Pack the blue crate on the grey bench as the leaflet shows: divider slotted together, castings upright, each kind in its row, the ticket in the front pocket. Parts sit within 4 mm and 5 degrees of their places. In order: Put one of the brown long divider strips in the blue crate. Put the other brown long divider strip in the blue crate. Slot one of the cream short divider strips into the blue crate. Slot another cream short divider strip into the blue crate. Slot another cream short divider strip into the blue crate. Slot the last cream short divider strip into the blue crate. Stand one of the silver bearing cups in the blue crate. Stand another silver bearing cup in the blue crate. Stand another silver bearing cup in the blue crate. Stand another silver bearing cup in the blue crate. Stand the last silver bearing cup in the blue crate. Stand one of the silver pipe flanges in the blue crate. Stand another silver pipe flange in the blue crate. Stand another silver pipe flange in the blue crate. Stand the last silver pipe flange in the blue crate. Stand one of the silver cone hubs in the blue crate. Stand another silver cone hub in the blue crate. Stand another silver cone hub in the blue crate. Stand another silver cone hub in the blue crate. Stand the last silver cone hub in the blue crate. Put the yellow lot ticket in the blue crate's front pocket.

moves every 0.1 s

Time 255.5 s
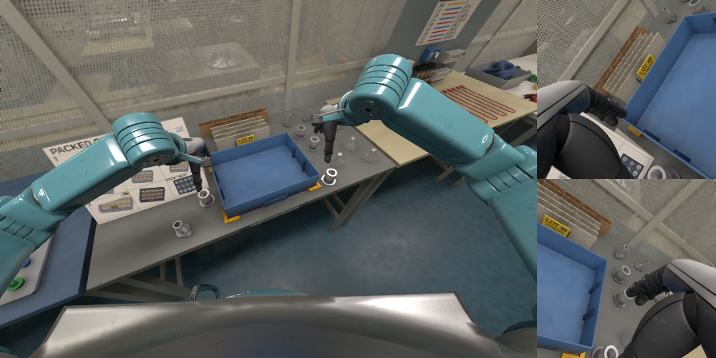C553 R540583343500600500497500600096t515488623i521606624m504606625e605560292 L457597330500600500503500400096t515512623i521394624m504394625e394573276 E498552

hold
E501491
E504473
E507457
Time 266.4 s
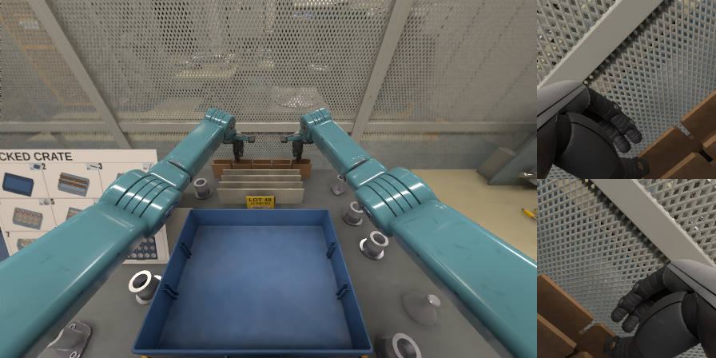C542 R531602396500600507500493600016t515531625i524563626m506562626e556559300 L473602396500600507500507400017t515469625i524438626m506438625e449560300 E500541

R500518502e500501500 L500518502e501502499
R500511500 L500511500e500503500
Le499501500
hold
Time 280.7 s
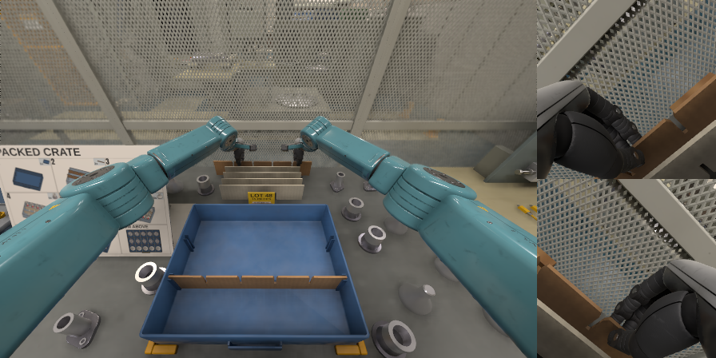C542 R532605392500600508501492600000t515539624i524553625m507554625e569557300 L474605392500600508500508400000t515459624i523445625m506445625e437557301 E500541

R499484500i497490496m499491496 L500484500i498510496
R500469500 L500469500
R500456499 L500456499
R500451496 L500451496
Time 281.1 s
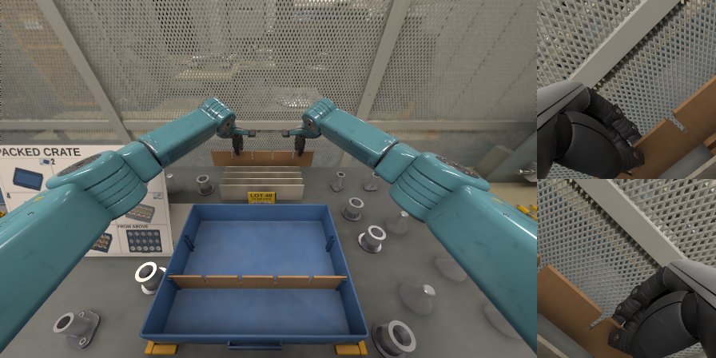C542 R532590392500600508501492600000t515539624i523553625m506553625e570552301 L474591392500600509500509400000t515459624i524445625m506445625e436551301 E500541

R500458486e518480500 L500458486e483480500
R500470473 L500470474e471487496
R500485459 L500485459
R500495449 L500495449
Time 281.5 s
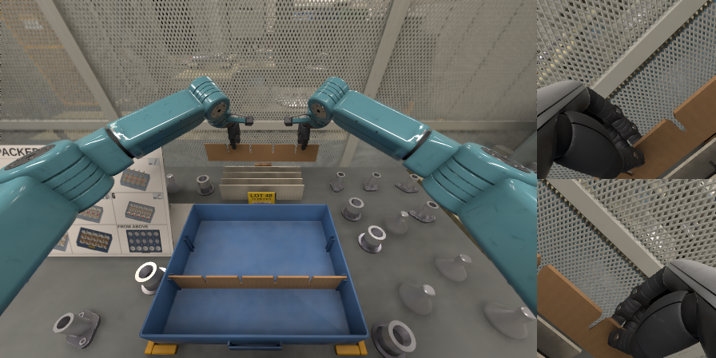C542 R532579378500600509501491600000t515539624i523553625m506553625e581547300 L474579378500600509500509400000t515459624i524446625m506445625e424546300 E500541

R500501444 L500501444
R500501443 L500501443
R500501443 L500501442e473503488
R501501443 L500501443e477501489
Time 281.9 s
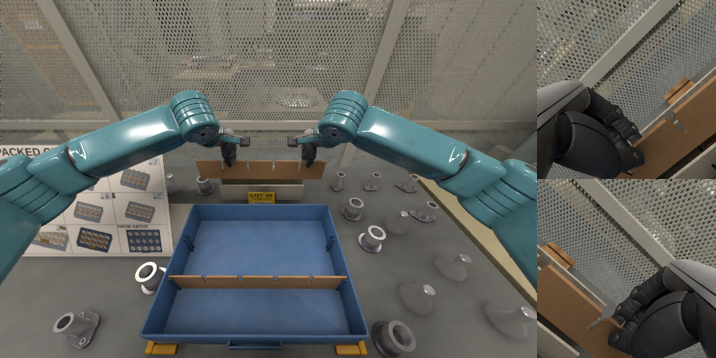C542 R532579354500600509501491600000t515539624i523553625m506553625e595551294 L474579354500600510500510400000t515459624i524445625m506445625e410549295 E500541

R501501443 L500501443e481501490
R500502443 L500502443e486502492
R500501443e512500493 L500501443e489502493
R500501443e509499495 L500501444e493501495
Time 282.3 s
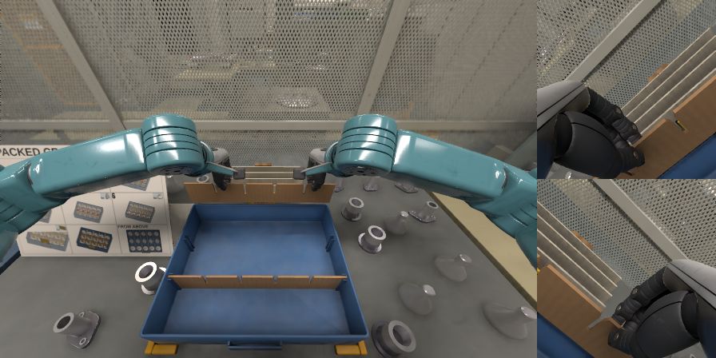C542 R532579332500600510501490600000t515539624i523553625m506553625e602552290 L474579332500600509500509400000t515459624i524445625m506445625e403550291 E500541

R500501446e506493497 L500500446e495493498
R500502451e504484499 L500502451e496483501
R500507466e503482500 L500506466e498482501
R500511481e502488499 L500511481e499488501
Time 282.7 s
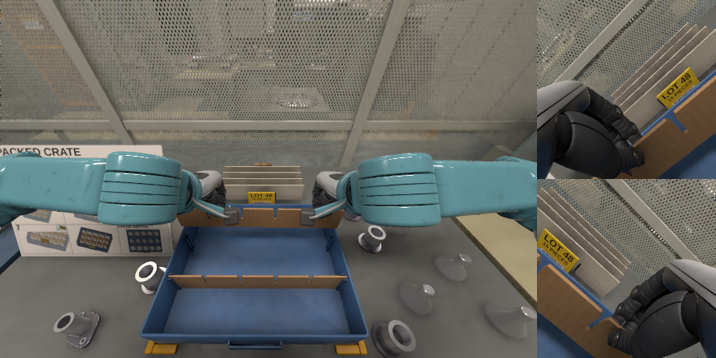C542 R532580313500600510500490600000t515539624i523553625m506553625e604547290 L474580313500600509500509400000t515459624i524445625m506445625e401545290 E500541

R500509492e502495499 L500509493e499494500
L500503498
hold
L500500500
hold
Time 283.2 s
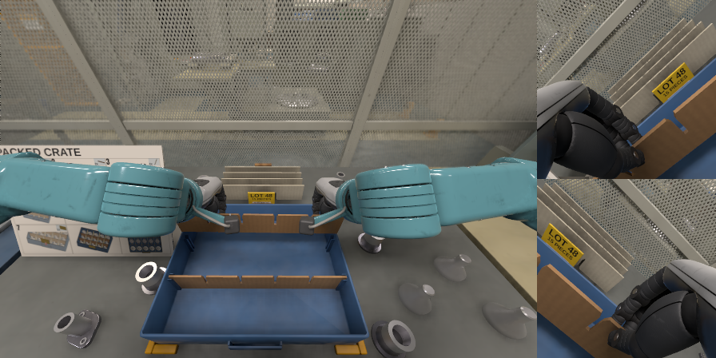C542 R532583311500600508501492600000t515539624i523553625m506553625e605546290 L474583311500600508500508400000t515459624i524445625m506445625e401543290 E500541

R500497501500499498500 L500502500500499498500
R499495502500498496500e496488503 L499504499500499496500t502482493
R498499501500499497500e496487503 L498506499
R498505500e498493502 L498507500
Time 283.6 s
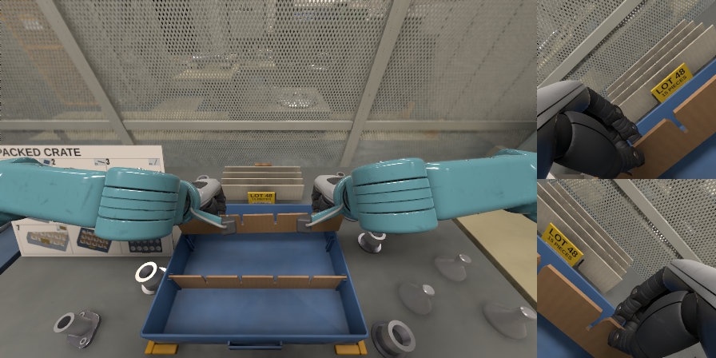C542 R532582311504600509499492600000t515539624i523553625m506553625e603542290 L474584310503600508501508400000t515459624i524446625m506445625e400545289 E500541

R498508500 L498507500
R498509500500500501500 L497506500500500501500
R499509500500500503500 L498504500500500502500
R502510500500500503500 L501504500500500503500
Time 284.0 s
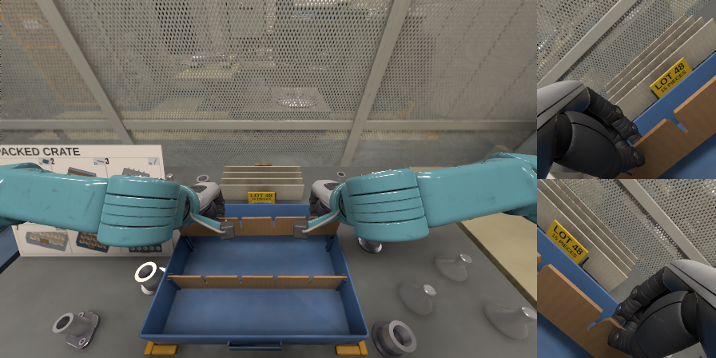C542 R531585311502600508499492600000t515539624i523553625m506553625e604543290 L473586310502600508501508400000t515459624i524446625m506445625e399546289 E500541

R503512500500500502500 L502508500
R502514500 L502513500
R502519500 L501518500
R501523500 L501523500
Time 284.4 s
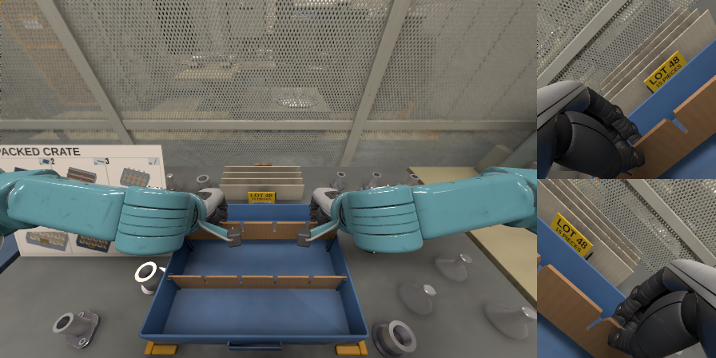C542 R532590311500600508499492600000t515539624i523553625m506553625e605548289 L474590310500600508501508400000t515459624i524446625m506445625e401549289 E500541

R500526500 L500526500
R500526499e500513497 L499526500e499512497
R500524499t501517494i499492497e501510497 L499524500e500510497
R501520500 L500520500
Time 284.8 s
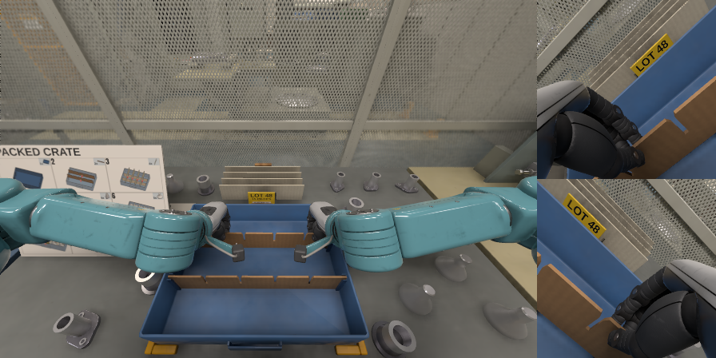C542 R532603311500600508499492600000t515539624i523553625m506553625e605554288 L474603310500600508501508400000t515459624i524446625m506445625e401555288 E500541

R501512500 L500512500
hold
hold
R500501500t501513495i498493497m500494497 Lt501486495i498507497m500507497
